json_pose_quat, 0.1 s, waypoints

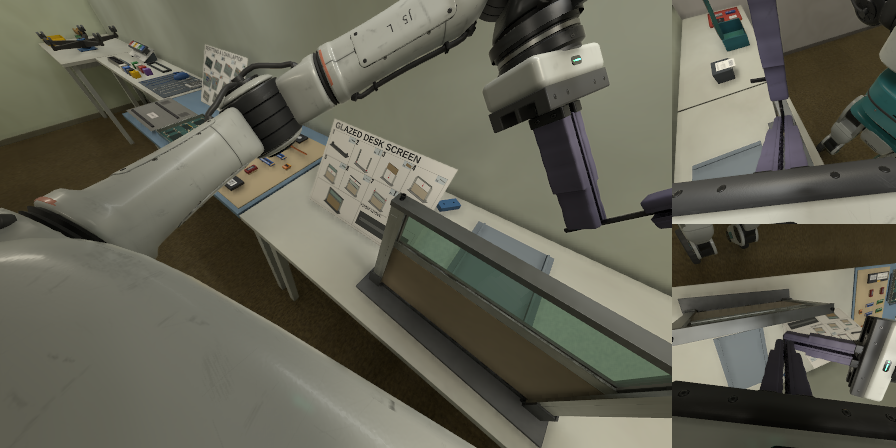R 392 -157 446, 19 41 -89, 45 77 45, 4. L 409 -125 403, -38 -64 -67, -87 49 4, 4. Base. Head 28 50. Camera 138 36 584, 57 30 -77, 47 -88 0
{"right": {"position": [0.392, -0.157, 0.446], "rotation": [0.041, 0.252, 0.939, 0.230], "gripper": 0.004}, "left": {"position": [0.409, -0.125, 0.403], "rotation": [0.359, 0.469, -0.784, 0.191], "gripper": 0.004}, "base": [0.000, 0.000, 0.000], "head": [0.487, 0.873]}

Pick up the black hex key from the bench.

{"right": {"rotation": [0.038, 0.255, 0.940, 0.225], "gripper": 0.000}, "left": {"position": [0.410, -0.124, 0.403], "rotation": [0.358, 0.471, -0.784, 0.190], "gripper": 0.027}, "base": [0.000, 0.000, 0.001], "head": [0.473, 0.873]}
